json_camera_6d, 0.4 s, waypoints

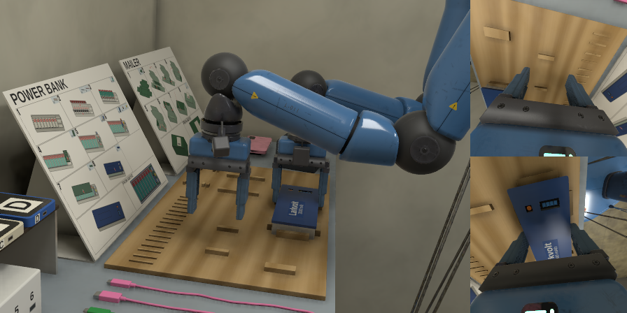R 130 84 1173, -5 97 24, 98 9 -15, 82. L -32 87 966, -7 96 28, -98 -11 14, 72. Base. Camera 435, 7 -96 -28
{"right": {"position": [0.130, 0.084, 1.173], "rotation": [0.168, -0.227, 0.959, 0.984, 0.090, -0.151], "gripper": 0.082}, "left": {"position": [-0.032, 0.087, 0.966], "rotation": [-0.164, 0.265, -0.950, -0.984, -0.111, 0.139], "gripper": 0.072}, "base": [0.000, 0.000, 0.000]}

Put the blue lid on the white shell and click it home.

{"right": {"position": [0.129, 0.087, 1.174], "rotation": [0.170, -0.228, 0.959, 0.984, 0.087, -0.154], "gripper": 0.070}, "left": {"position": [-0.032, 0.087, 0.967], "rotation": [-0.177, 0.260, -0.949, -0.982, -0.117, 0.151], "gripper": 0.072}, "base": [0.000, 0.000, 0.000]}
